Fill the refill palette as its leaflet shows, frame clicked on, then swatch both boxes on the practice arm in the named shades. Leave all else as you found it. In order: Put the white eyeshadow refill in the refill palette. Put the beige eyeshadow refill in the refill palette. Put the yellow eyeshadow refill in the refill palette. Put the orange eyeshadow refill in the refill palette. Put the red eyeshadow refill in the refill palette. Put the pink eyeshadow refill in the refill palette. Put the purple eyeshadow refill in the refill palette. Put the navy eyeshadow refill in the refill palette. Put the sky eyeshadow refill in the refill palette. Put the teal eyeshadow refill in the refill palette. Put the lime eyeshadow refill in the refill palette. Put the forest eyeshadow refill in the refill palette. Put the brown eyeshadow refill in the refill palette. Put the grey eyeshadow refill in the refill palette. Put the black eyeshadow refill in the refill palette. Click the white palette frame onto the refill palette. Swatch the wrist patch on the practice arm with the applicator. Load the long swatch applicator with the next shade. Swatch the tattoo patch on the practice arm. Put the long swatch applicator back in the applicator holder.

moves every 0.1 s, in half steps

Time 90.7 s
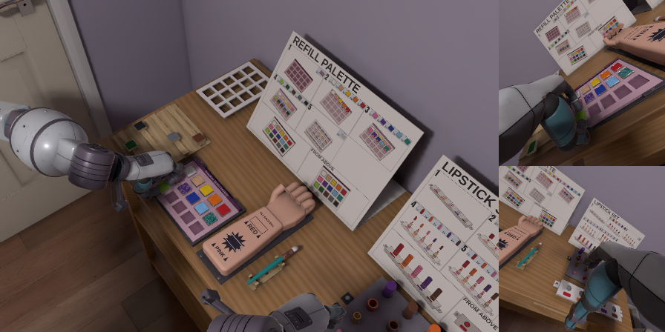C554 R520725321500600499583500555119t521486652i530630654m506630655e499729207 L447766429505599514422513439010t524464633i526421636m509445581e328740468

hold
hold
L499498498t500499500i500503499
Lt500501500i500501500
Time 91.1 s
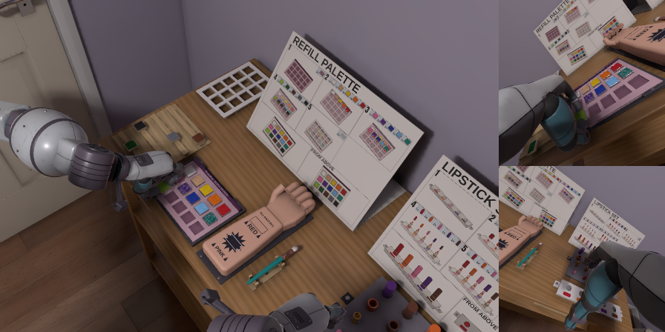C554 R520725321500600499583500555119t521486652i530630654m506630655e499729207 L447766429505599514422512439010t524464633i526421636m509445581e329740468

L499496498i500499500
L499496498
L499494498t500502500i500498500
L498490504t500503500i500497500m500500502
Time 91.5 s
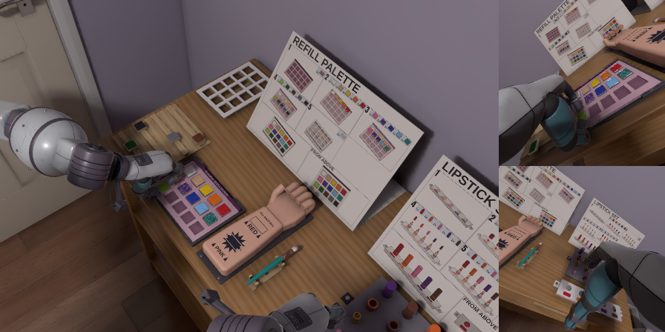C554 R520724321500600499583500555119t521486652i530630654m506630655e499729207 L446765428505599514421512439013t524465633i526420636m509445581e329740468

L490484514496500501500t500504500i499495499m500501506
L479480529494500502500t500502500m500500507
L462480553492500503500i499498499m500500507
L446484574491500504500m500500506e388424500
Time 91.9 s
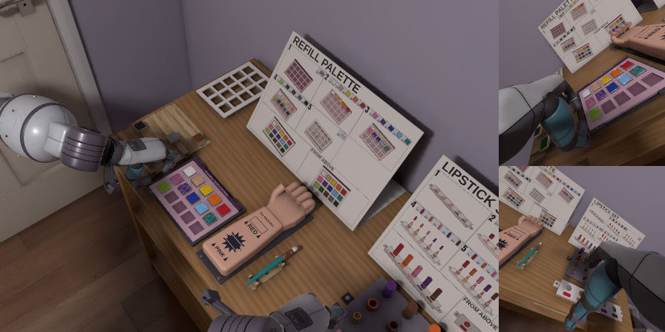C554 R520725321500600500583500555119t521486652i530630654m506630655e499729207 L440761437503600510421508439017t524467633i525415635m509445589e320733469

L437490585490500502500e374408490
L435494589490500502500m500500503e377406481
L437502585490500502500e391410473
L441504580491500504500
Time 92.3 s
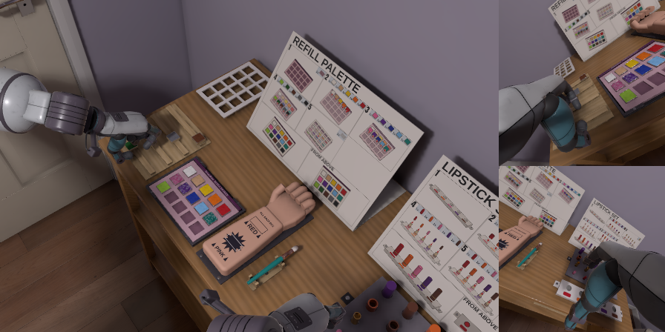C554 R520724321500600500583500555119t521486652i530630654m506630655e499729207 L427760454501600502421502439017t524467633i525416635m509445593e295714465

L456510562492500503500
L471512542494500502500
L486510522496500501500
hold
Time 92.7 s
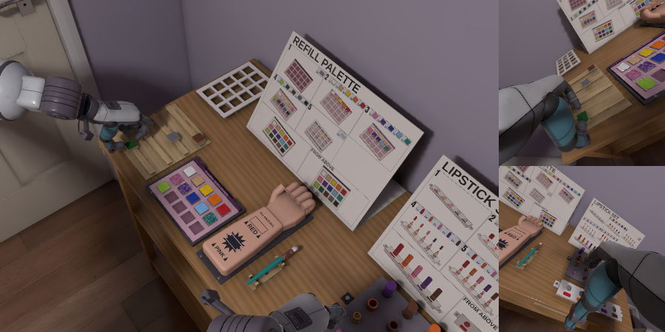C554 R520725321500600500583500555119t521486652i530630654m506630655e499729207 L421762462499600498421498439017t524467633i525416635m509445593e285705462

L500500500
hold
L500502500
L498510501
L498518501
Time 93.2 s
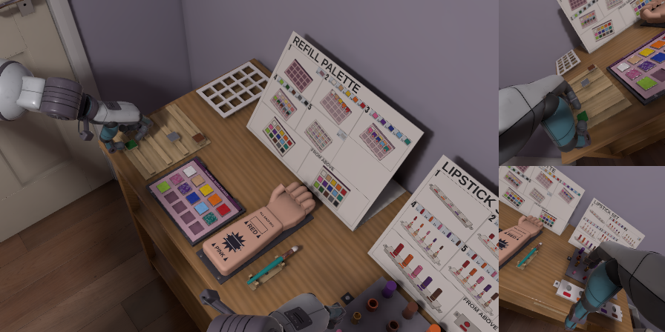C554 R520724321500600499583500555119t521486652i530630654m506630655e499729207 L421763462499600498421499439017t524467633i525416635m509445593e285704461

L498518501
L500514500
hold
hold
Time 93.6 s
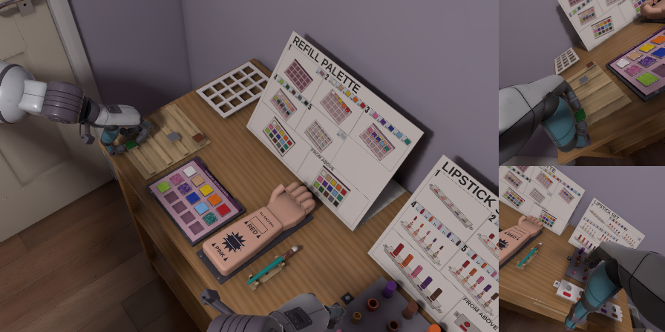C554 R520725321500600499583500555119t521486652i530630654m506630655e499729207 L421766462499600498421498439017t524467633i525416635m509445593e285705461

hold
Lt500497500i500504500
Lt500495500i500505500
hold
Li501505500
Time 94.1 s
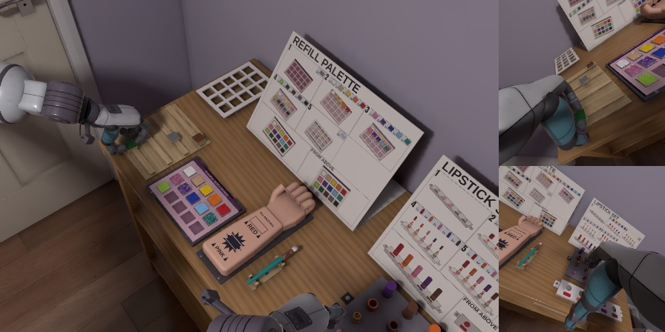C554 R520724321500600499583500555119t521486652i530630654m506630655e499729207 L421766462499600498421499439011t524464633i526420635m509445593e285705461

Lt500501500i500502500
Li500502499m500500499
Lt501499498i501502498m500501496
Lt501499499
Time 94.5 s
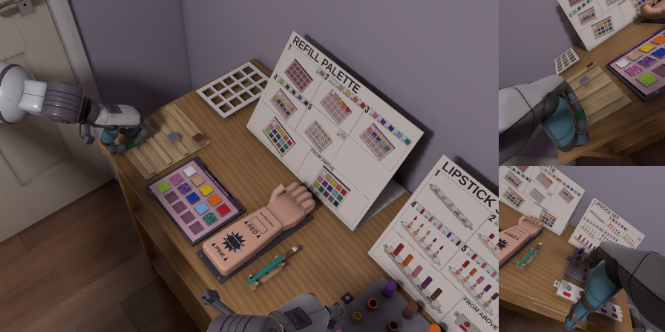C554 R520725321500600499583500555119t521486652i530630654m506630655e499729207 L421766462499600498421499439011t524465633i526422635m509445591e285705461

L500496500t501496499i501503499m500500496
L500488500t500497499m500500496
L505482494502500499500m500500496
L514480481503498498500m500500496
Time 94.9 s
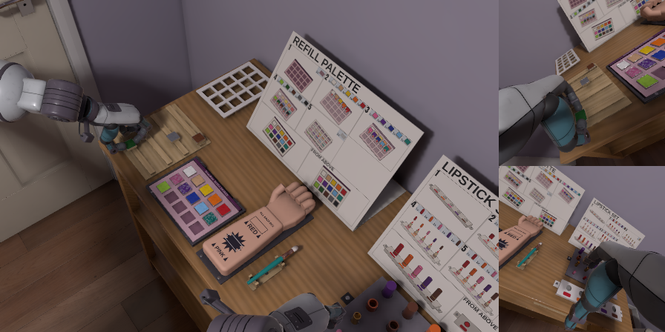C554 R520724321500600499583500555119t521486652i530630654m506630655e499729207 L421764462500600499421499439010t524464633i527422635m509446586e285705461

L529480461506498498500m500500496
L547482441508500497500
L559488427508500497500m500499497e585576528
L563492419508500497500
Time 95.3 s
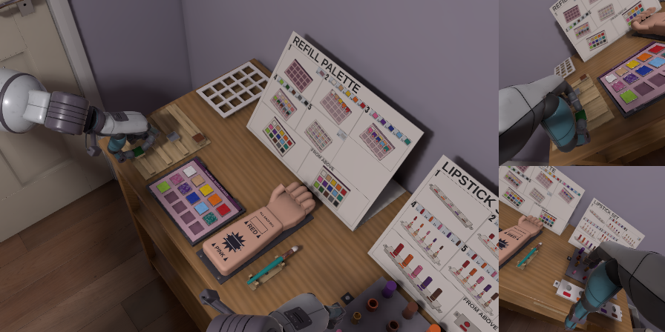C554 R520724321500600499583500555119t521486652i530630654m506630655e499729207 L430760451502600503421504438010t524464633i527422635m509446582e297716466

L564496417509500499500
L564500417509500499500
L563504419508500497500e628576506
L560508422508500497500e624564499
